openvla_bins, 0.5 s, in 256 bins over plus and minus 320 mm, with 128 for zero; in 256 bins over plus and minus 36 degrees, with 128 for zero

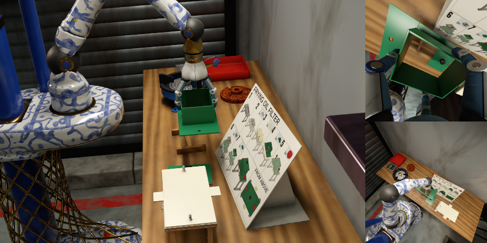R 45 -73 1590, 6 86 50, 5 50 -87, 113, tips 0 -62 149, 58 32 148, -57 32 147. Base. Camera 939, -6 -87 -49

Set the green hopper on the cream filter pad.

119 156 79 128 126 127 176 128 128 128 128 128 128 128 129 128 128 128 128
